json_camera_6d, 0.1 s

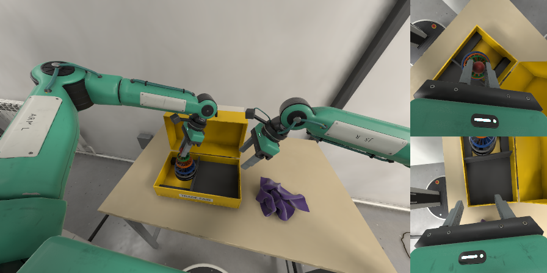R 138 73 484, -46 64 61, 11 -64 76, 68. L -91 59 558, -44 78 44, -35 -60 72, 25. Base. Camera 629, 0 -77 -64
{"right": {"position": [0.138, 0.073, 0.484], "rotation": [-0.879, -0.418, -0.229, 0.108, -0.642, 0.759], "gripper": 0.068}, "left": {"position": [-0.091, 0.059, 0.558], "rotation": [-0.827, -0.161, -0.539, -0.353, -0.599, 0.719], "gripper": 0.025}, "base": [0.000, 0.000, 0.000]}

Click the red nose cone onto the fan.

{"right": {"position": [0.137, 0.073, 0.484], "rotation": [-0.879, -0.418, -0.229, 0.108, -0.642, 0.759], "gripper": 0.068}, "left": {"position": [-0.103, 0.055, 0.563], "rotation": [-0.879, -0.310, -0.361, -0.090, -0.637, 0.766], "gripper": 0.000}, "base": [0.000, 0.000, 0.000]}
